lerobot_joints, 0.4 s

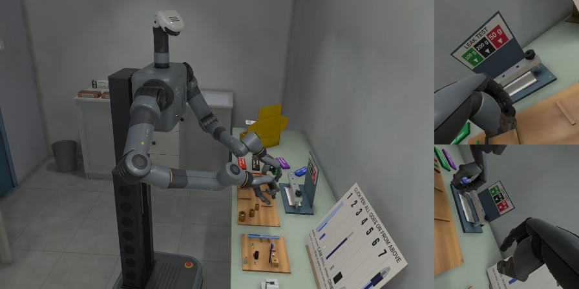R joints 0 62 -36 112 -7 -16 37, 555 -238 150, 53 -4 -85, 67 64 39, 8, tips 16 28 123, 25 62 125, 6 44 75, -13 40 67. L joints 24 15 -52 91 -7 -81 73, 557 21 87, 0 0 -100, -97 -23 0, 19, tips 17 -28 123, 25 -64 125, 6 -63 124, -13 -42 57. Torso joints 811. Base. Camera 489 -1420 897, -12 90 -41, 99 15 4
{"right_j1.pos": -0.2, "right_j2.pos": 62.0, "right_j3.pos": -36.0, "right_j4.pos": 111.8, "right_j5.pos": -7.1, "right_j6.pos": -15.8, "right_j7.pos": 37.5, "right_grip.pos": 9, "right_thumb_x.pos": 16.4, "right_thumb_y.pos": 28.5, "right_thumb_z.pos": 123.4, "right_index_x.pos": 24.9, "right_index_y.pos": 62.3, "right_index_z.pos": 124.9, "right_middle_x.pos": 5.6, "right_middle_y.pos": 44.1, "right_middle_z.pos": 74.6, "right_ring_x.pos": -13.1, "right_ring_y.pos": 40.2, "right_ring_z.pos": 67.3, "left_j1.pos": 24.3, "left_j2.pos": 15.0, "left_j3.pos": -52.4, "left_j4.pos": 90.8, "left_j5.pos": -7.1, "left_j6.pos": -80.8, "left_j7.pos": 73.0, "left_grip.pos": 20, "left_thumb_x.pos": 16.9, "left_thumb_y.pos": -27.6, "left_thumb_z.pos": 123.2, "left_index_x.pos": 25.0, "left_index_y.pos": -63.6, "left_index_z.pos": 124.5, "left_middle_x.pos": 5.6, "left_middle_y.pos": -63.2, "left_middle_z.pos": 124.4, "left_ring_x.pos": -13.5, "left_ring_y.pos": -42.2, "left_ring_z.pos": 56.8, "t1.pos": 810.9, "forward.pos": 0.0, "left.pos": 0.0, "turn_left.pos": 0.0}

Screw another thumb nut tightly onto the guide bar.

{"right_j1.pos": -0.1, "right_j2.pos": 62.1, "right_j3.pos": -36.1, "right_j4.pos": 111.8, "right_j5.pos": -7.1, "right_j6.pos": -15.8, "right_j7.pos": 37.5, "right_grip.pos": 8, "right_thumb_x.pos": 16.3, "right_thumb_y.pos": 29.3, "right_thumb_z.pos": 123.5, "right_index_x.pos": 24.9, "right_index_y.pos": 63.2, "right_index_z.pos": 125.0, "right_middle_x.pos": 5.6, "right_middle_y.pos": 43.7, "right_middle_z.pos": 75.1, "right_ring_x.pos": -13.1, "right_ring_y.pos": 40.2, "right_ring_z.pos": 66.7, "left_j1.pos": 29.1, "left_j2.pos": 11.9, "left_j3.pos": -45.1, "left_j4.pos": 82.2, "left_j5.pos": -7.6, "left_j6.pos": -86.8, "left_j7.pos": 79.9, "left_grip.pos": 5, "left_thumb_x.pos": 18.6, "left_thumb_y.pos": -42.0, "left_thumb_z.pos": 119.2, "left_index_x.pos": 24.0, "left_index_y.pos": -56.1, "left_index_z.pos": 122.3, "left_middle_x.pos": 5.6, "left_middle_y.pos": -56.9, "left_middle_z.pos": 122.1, "left_ring_x.pos": -13.4, "left_ring_y.pos": -42.2, "left_ring_z.pos": 56.7, "t1.pos": 810.9, "forward.pos": 0.1, "left.pos": 0.0, "turn_left.pos": 0.0}
